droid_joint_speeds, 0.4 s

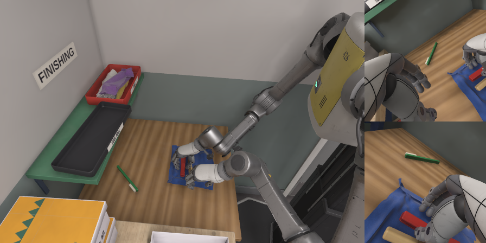R joints 20 11 -64 76 -12 -48 64, 534 46 32, 3 8 -100, 96 29 6, 29, tips 15 28 134, 25 73 135, 6 73 135, -12 74 132. L joints -7 31 -47 125 -20 -74 69, 418 184 163, 8 -8 -99, -98 -19 -7, 39, tips 14 -23 135, 25 -78 136, 7 -78 135, -12 -79 131. Torso joints 938. Base. Camera 363 647 885, 22 -71 -66, -94 -33 4

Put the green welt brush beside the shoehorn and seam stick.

[0.05, 0.08, -0.02, 0.29, 0.12, -0.23, -0.05, 0.67, 0.000, -0.004, 0.001, 0.000, 0.010, 0.000, 0.000, 0.009, 0.000, 0.000, 0.004, 0.000, 0.00, 0.00, 0.00, 0.00, 0.00, 0.00, 0.00, 0.62, 0.000, 0.000, 0.000, 0.000, 0.000, 0.000, 0.000, 0.000, 0.000, 0.000, 0.000, 0.000, 0.000, 0.000, 0.000, 0.000]
